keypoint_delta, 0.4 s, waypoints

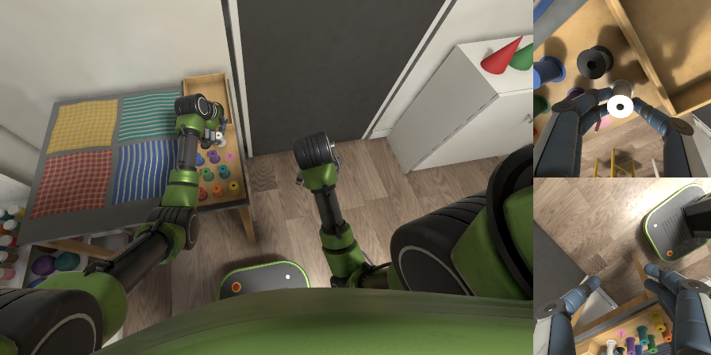R 127 674 353, 0 100 0, -33 0 -94, 60, tips 0 -39 145, 12 38 146, -12 38 146. L -182 752 545, 0 100 0, 46 0 89, 21, tips 0 19 144, 12 -20 146, -12 -18 146. Base. Camera 808, 0 90 44, 100 0 0

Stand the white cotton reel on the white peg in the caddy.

R500500500502500505499500496t500499500i500501500m500501500 L500511500493500487507500513t500483493i500516494m500514495 B500500500
